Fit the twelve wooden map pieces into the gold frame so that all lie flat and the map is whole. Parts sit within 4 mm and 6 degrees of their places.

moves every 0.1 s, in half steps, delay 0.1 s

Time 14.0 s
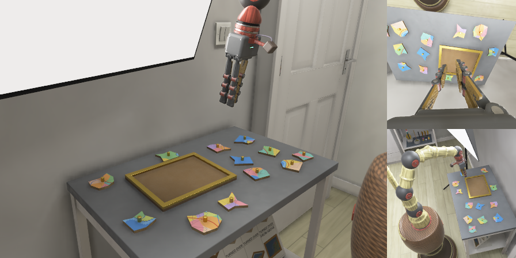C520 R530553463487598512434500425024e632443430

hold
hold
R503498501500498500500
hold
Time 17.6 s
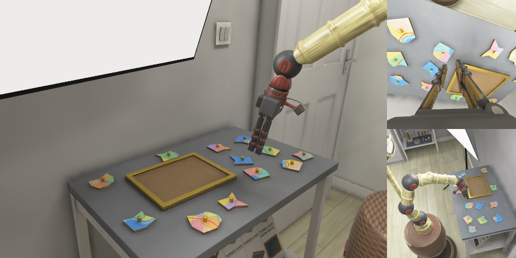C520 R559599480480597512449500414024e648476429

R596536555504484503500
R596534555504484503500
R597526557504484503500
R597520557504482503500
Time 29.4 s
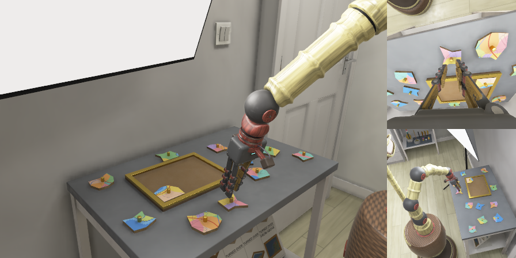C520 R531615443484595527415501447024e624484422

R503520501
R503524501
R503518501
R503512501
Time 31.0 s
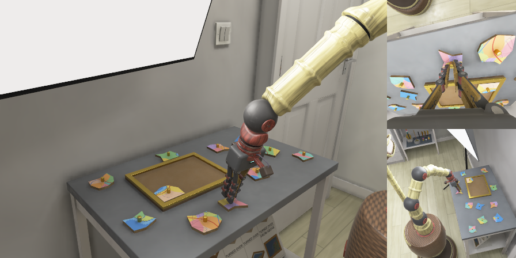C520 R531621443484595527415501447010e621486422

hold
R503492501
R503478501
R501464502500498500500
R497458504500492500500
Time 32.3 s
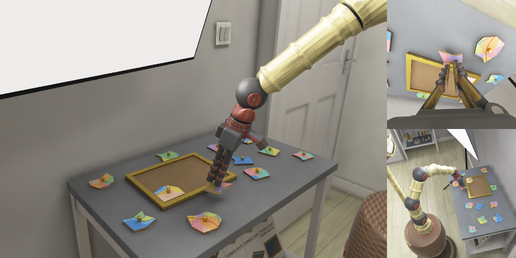C520 R518610450471595511466501406010e620484429

R455496527501430502500
R455496527501430502500
R454498529500430500500
R454498529500432500500
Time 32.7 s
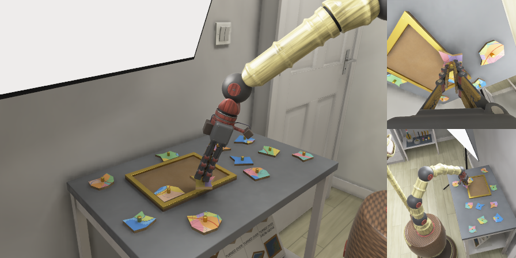C520 R509610455469595498507500400010e615486434

R455500527501434502500
R461502521501442502500
R471506518501454502500
R485512510501474502500
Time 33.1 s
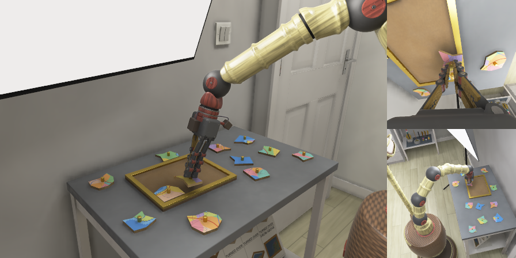C520 R500611460474595485549500413010e604493441

R496514505501490502500
R503508501
hold
R503496501500500500500
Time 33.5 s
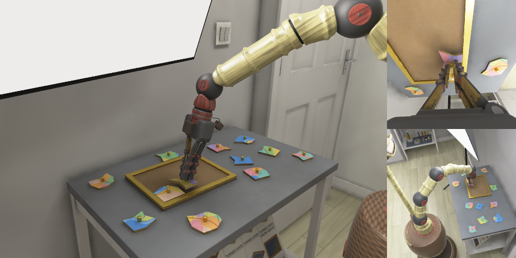C520 R497614461475595482559500420010e601496443

hold
R503498501
R504500498
R504504498498498501500
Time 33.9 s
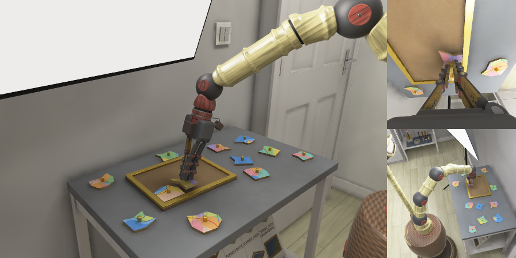C520 R497614461475595482559500420010e600496443

R504506498
R502510499
R502508499
R503506496
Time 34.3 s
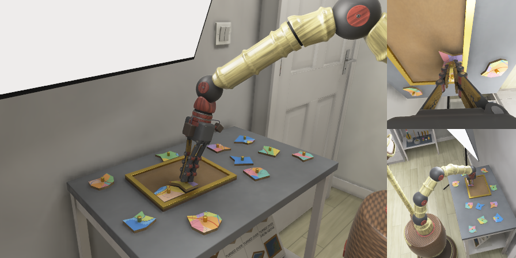C520 R497616461475595481560500420010e600497444

R503504496
R502506495
hold
hold
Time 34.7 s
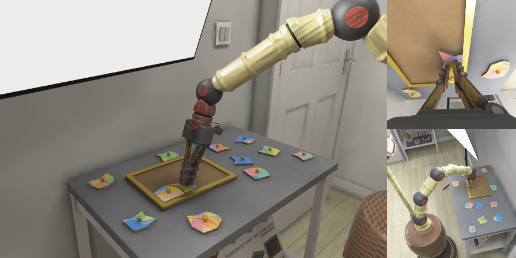C520 R497618460475595481560500420010e599498443

hold
R502498499500500500514
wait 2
R503498501
hold
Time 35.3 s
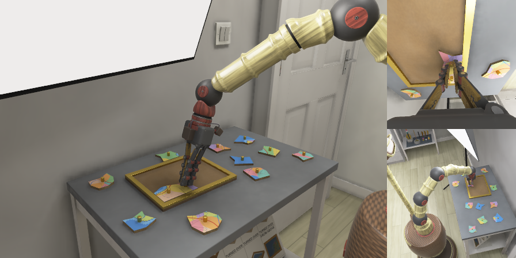C520 R497618460475595481560500420012e599498443

hold
R503488501
R503470501
R505456504500502500500
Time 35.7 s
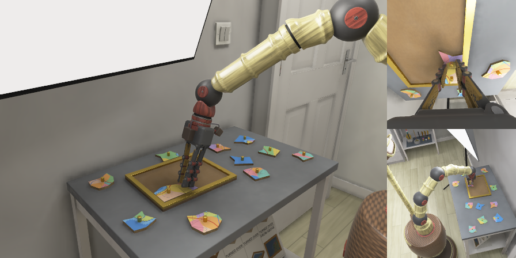C520 R497618460476595481560500420024e599498443

R509456513500510500500
R518468533500524500500
R533480569500546500500
R546488598501564502500
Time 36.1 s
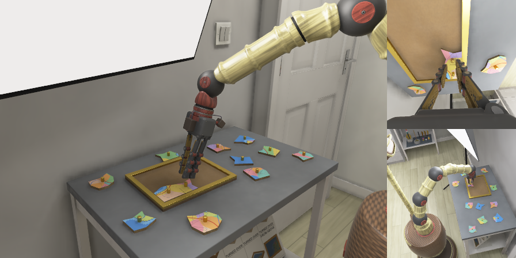C520 R498611463474595483554500416024e603495443

R554492612499576503500
R555496614500578500500
R552498613500578500500
R548498613502578499500
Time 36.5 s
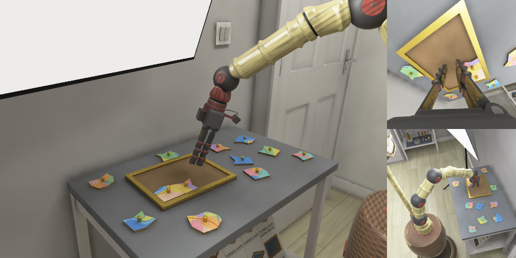C520 R508610483468595497509500400024e611491446

R550498614503580501500
R550500614503580501500
R550508614502578499500
R549512615502578499500
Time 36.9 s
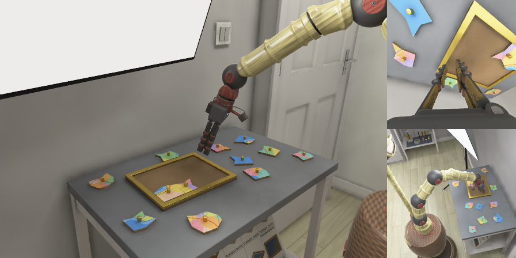C520 R518610509472595516450500413024e613491452

R549514615502578499500
R547510608503576501500
R542504598503566501500
R534502579502554499500
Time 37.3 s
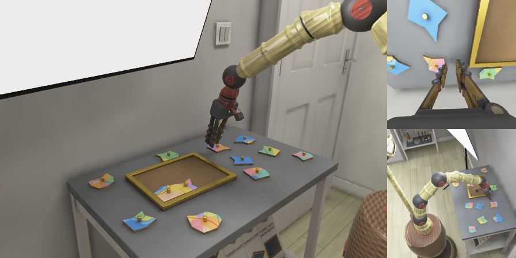C520 R526613528482595527417500445024e612494458

R524502553502538499500
R514506531502522499500
R507502512502510499500
hold
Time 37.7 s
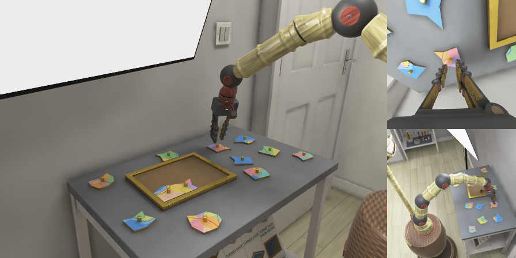C520 R531614541491595531404500470024e609497463

hold
hold
R503506501
R501514502
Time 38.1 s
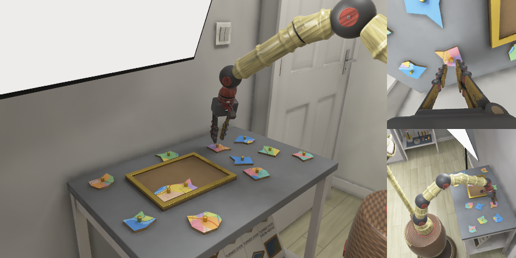C520 R531615541492594532404501472024e609498463

R501522502
R500520500
R502516499
R502510499
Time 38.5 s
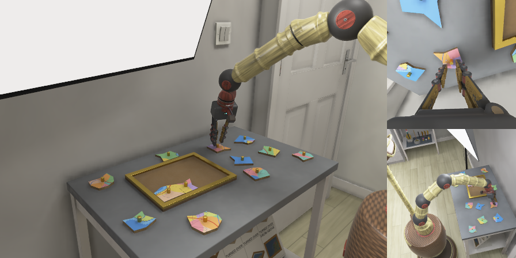C520 R530619541492594532404501472024e607499464

hold
hold
hold
R504498498500500500483
hold
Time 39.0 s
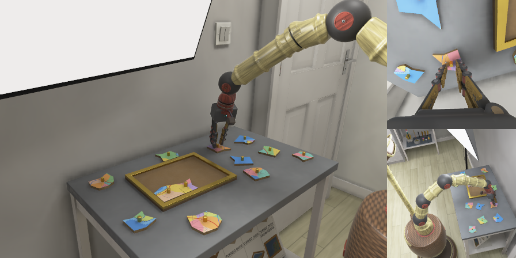C520 R530620541492594532404501472024e607500464

hold
hold
R503496501
hold
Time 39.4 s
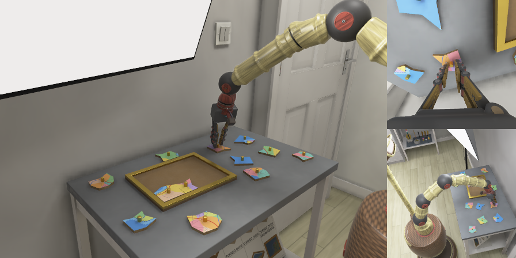C520 R530621541492594532404501472015e607500464

hold
hold
hold
hold
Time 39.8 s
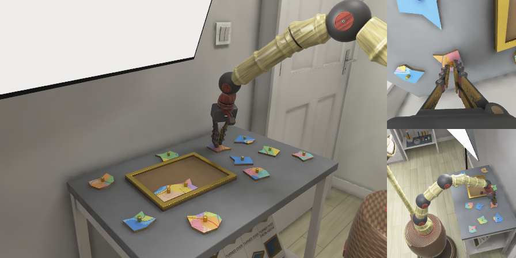C520 R531620541492594532404501472010e607500464

R502494499
R502480499
R501466497
R499456489500494500500
R495458473500482500500
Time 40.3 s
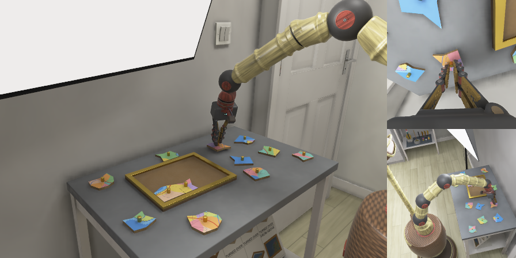C520 R530618541492594532404501472010e608499464

R485466438500460500500
R477476403500438500500
R470482382500426500500
R468486378498422501500
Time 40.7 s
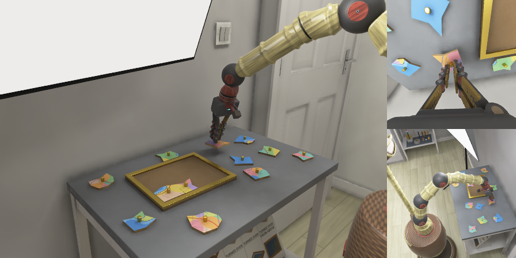C520 R527611527482594528418502443010e614491454

R466494378498422501500
R466498379498420501500
R466498379497420499500
R466496379497420499500
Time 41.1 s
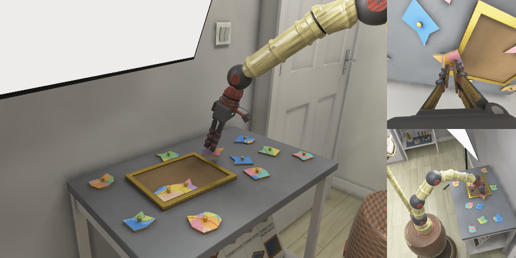C520 R521610506472594517452502412010e616489449

R465496380498422501500
R467498384498424501500
R471502395498432501500
R476506413497442499500
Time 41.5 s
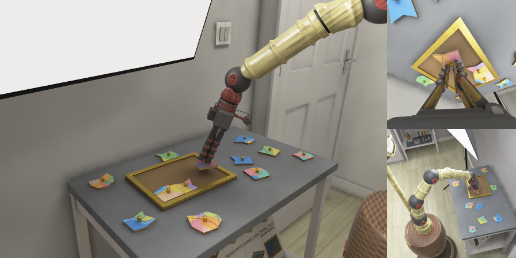C520 R514610482467595501504502400010e616488444

R485514447497464499500
R494518476498482501500
R500514496
hold
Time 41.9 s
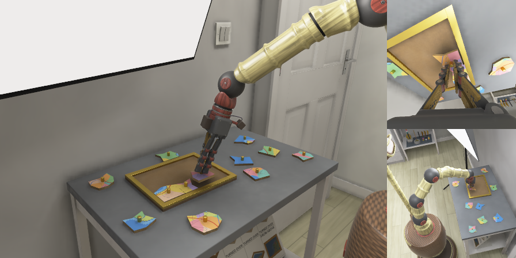C520 R510613470469595491531501405010e612490443

hold
hold
R504500500
R504504500
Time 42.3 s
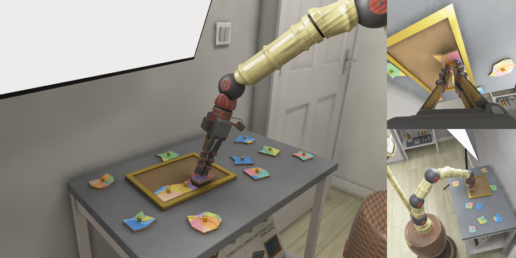C520 R510614470469595490532501405010e612490443

R504508500498500501500
R503508501
R503508501
R502506499
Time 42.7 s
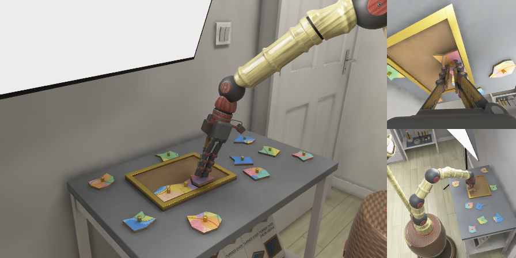C520 R510616470469594490532500405010e611491443

R501506497
R500506496
R500504496
hold
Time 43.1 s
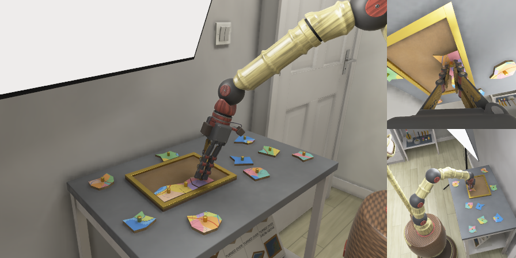C520 R510618469469594490532500405010e610492443

R502498499500500500500
hold
hold
R503498501500500500514
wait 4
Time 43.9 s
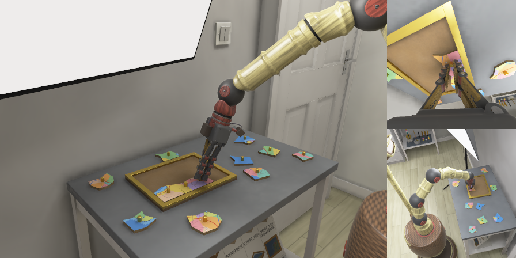C520 R510618469469594490532500405012e610492443

hold
hold
hold
R503486501
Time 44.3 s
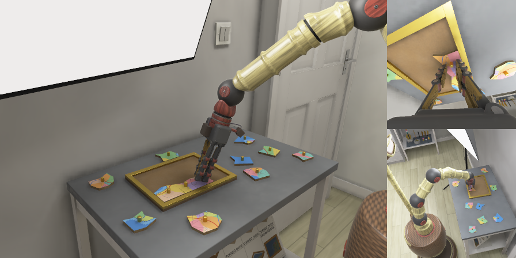C520 R510619469469595490532500405024e610492443

R503466501
R505454502500504500500
R515458503500512500500
R534474509500526500500
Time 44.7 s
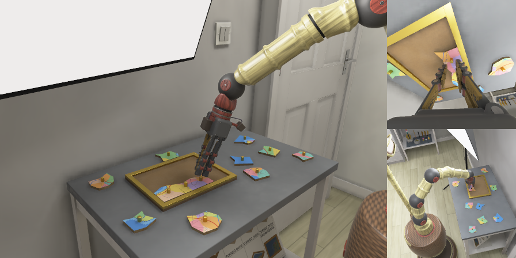C520 R510613469469595490530500405024e612490442

R558484519500548500500
R578492526499566498500
R586494528499574498500
R586496528501574497500
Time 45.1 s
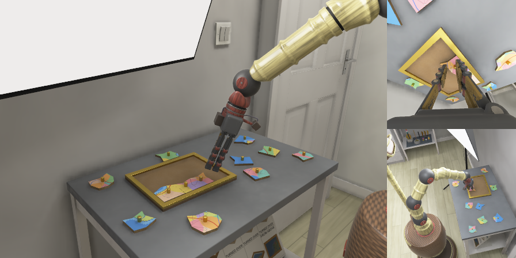C520 R522610473468595501495500400024e621485439

R586496528500574496500
R584500529498574496500
R585504531498576496500
R585508531498576496500
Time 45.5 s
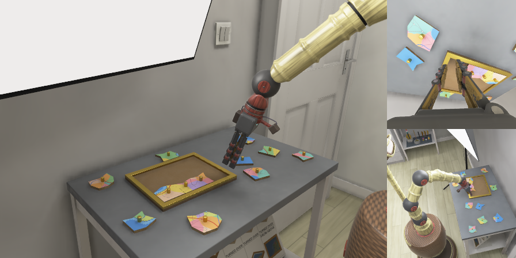C520 R538611479473595516447499415024e631481435

R584504529501576497500
R579504528501570497500
R570506524501562497500
R554510521498548496500
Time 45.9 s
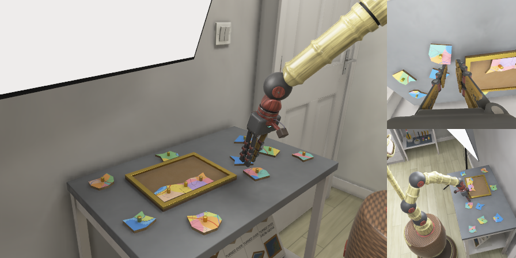C520 R554612484485595526413500451024e637480433

R535512515499532498500
R520512507499516498500
hold
R504498500
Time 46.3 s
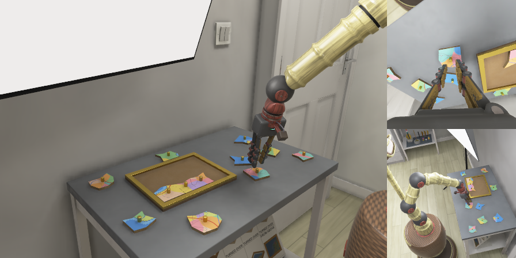C520 R560615487491596528405501469024e637480433

hold
hold
R504506503
R504516503
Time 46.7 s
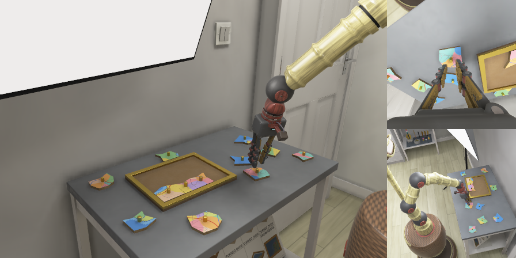C520 R560615487492596528405501469024e637480433

R504524503
R503522501
R503518501
R502510499
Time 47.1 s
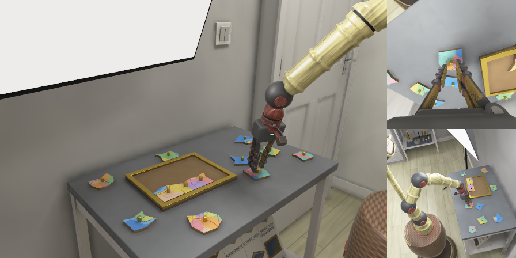C520 R560620487492596528405501469024e635482435

hold
hold
R503496501
hold
hold
R503496501500500500483
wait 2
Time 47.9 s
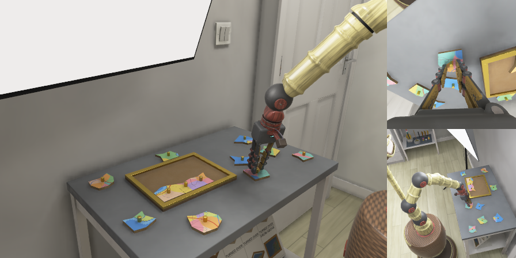C520 R560621487492596528405501469024e634482435

hold
hold
hold
hold
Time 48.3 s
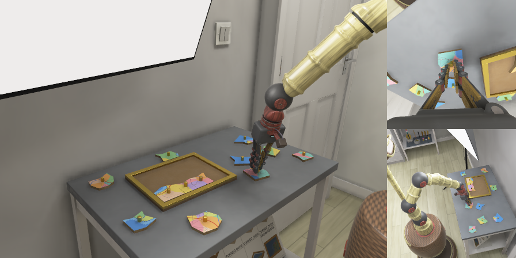C520 R560621487492596528405501469011e634482435

hold
hold
hold
R503490501
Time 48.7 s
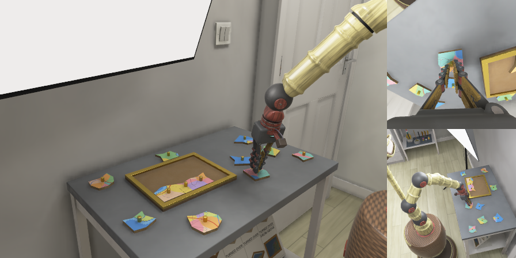C520 R560621487492596528405501469010e634482435

R503474501
R500462500501496502500
R495458498500490500500
R484464495500474500500
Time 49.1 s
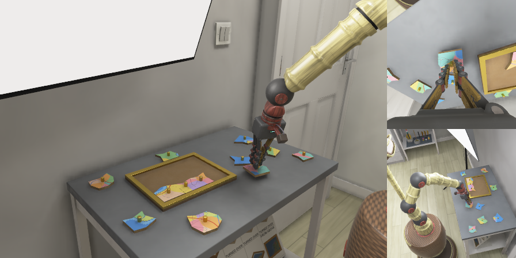C520 R560616487491595528406501467010e636481434

R465470494500452500500
R455478493500434500500
R451486493500428500500
R450490491498426501500
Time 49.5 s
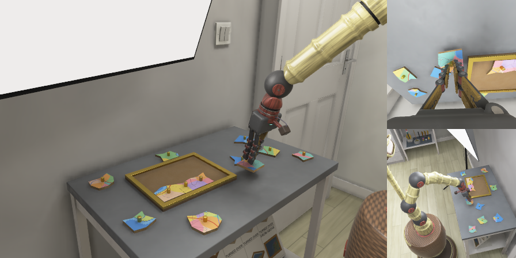C520 R553611486483596523422501437010e638479433

R450494491498426501500
R451496493501426502500
R451496493501426502500
R450496491501424502500
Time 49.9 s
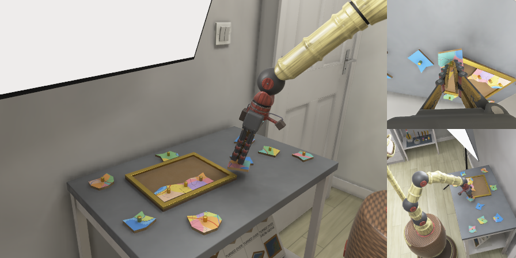C520 R542611484474596512463501407010e633480437

R448496492500424500500
R449500494500426500500
R448500492500426500500
R452502492499432503500
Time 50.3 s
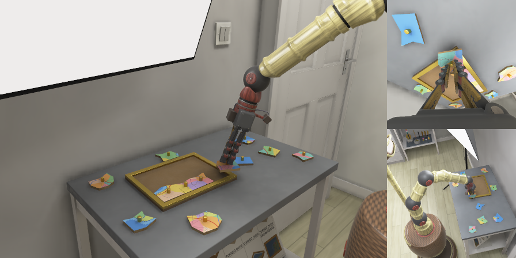C520 R531611482472596497513501401010e626483442

R459502492499440503500
R472508495501456502500
R486514496500476500500
R499514498500492500500
